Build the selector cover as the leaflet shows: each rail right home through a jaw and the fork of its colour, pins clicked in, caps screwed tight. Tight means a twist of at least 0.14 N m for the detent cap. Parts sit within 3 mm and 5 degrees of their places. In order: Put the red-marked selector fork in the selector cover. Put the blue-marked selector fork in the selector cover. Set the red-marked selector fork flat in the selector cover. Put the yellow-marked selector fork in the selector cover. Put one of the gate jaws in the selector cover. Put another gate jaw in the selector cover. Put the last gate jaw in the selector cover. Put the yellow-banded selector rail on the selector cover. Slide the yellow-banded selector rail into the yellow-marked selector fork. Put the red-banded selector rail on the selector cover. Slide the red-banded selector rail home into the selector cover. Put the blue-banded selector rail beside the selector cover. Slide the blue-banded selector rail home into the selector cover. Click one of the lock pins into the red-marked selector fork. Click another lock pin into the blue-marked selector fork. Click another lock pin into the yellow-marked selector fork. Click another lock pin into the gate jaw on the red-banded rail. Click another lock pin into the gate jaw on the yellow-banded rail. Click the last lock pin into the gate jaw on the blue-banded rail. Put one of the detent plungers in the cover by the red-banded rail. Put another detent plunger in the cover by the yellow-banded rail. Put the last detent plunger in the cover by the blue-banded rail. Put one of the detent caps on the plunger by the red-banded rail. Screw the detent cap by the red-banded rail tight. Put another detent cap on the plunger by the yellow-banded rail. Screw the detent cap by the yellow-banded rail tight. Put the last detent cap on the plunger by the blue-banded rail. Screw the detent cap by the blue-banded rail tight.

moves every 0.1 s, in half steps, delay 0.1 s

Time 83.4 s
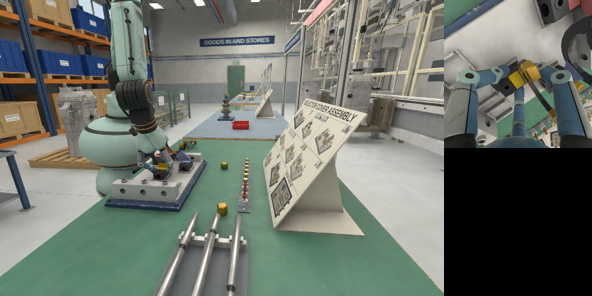C517 R451565409509594532590479537033t500477645i520509647m476517646e431430428

R502500500
Ri493500500
Ri491499500
Ri490500500
Ri489498498
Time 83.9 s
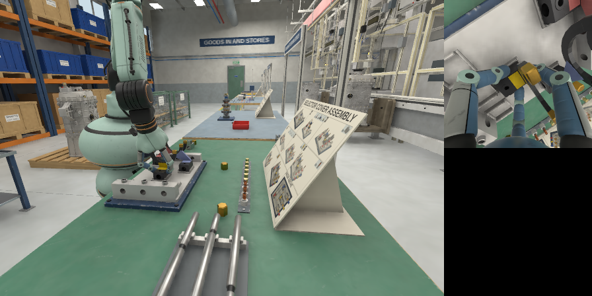C517 R451565409509594532590479537032t500477645i517511648m476517647e431430428

R502502500t500513494i492497497m511490495
Rt500504499i498498499m503496499
Rt500499500i502500499m499500500
Rt500497500i504501499m497501500
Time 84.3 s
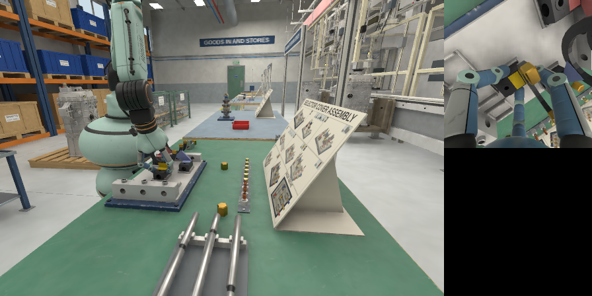C517 R451565409509594532590479537033t500476645i517511649m476517647e431430428

Rt500496500i505502499m495502500
Rt500489501i515508499m491504500
Rt500487501i512506499m495501500
Rt500494501m499499500
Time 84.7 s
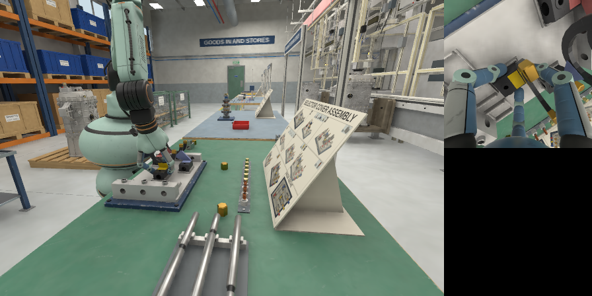C517 R451565409509594532590479537051t500467646i526516648m469520647e431430428

R500496500t500500501i502501499m502498500
R500478500
R500456500m501499500
R502428500t500501500m500499500
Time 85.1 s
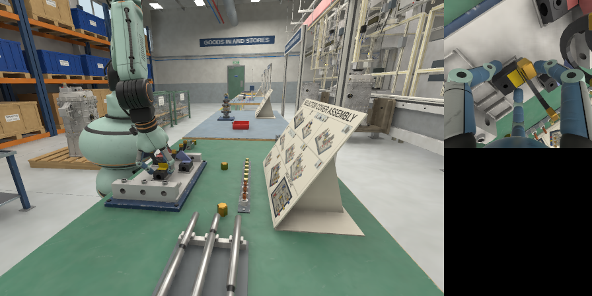C517 R451562409509594532590479537055t500465647i530518647m470518647e430427430

R506404504
R521394519498500500500
R543398539498498498500
R568434566496496498500
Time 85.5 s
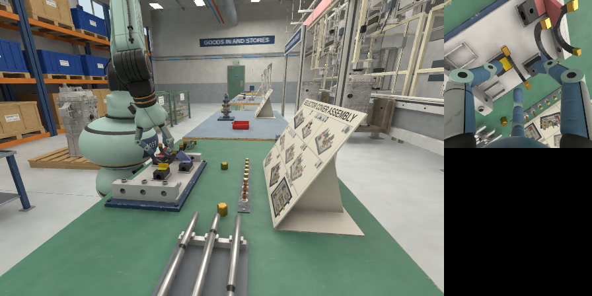C517 R455541412510595531590479538054t500465647i530518647m470518647e425414446

R587480585494496498500
R599506595492498496500
R599516597492498496500
R601520597492496496500
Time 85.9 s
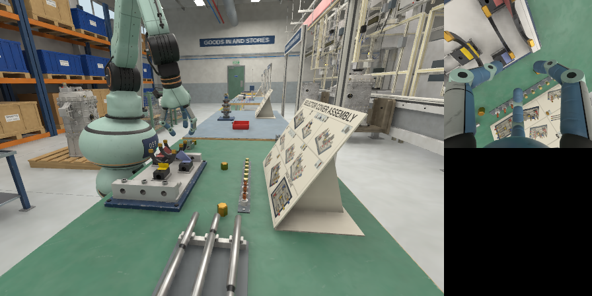C517 R473537430511596526589479541054t500465647i530518647m470518647e431411458

R601520597494496496500
R599520595494498494500
R599520595492498494500
R599520597492496494500
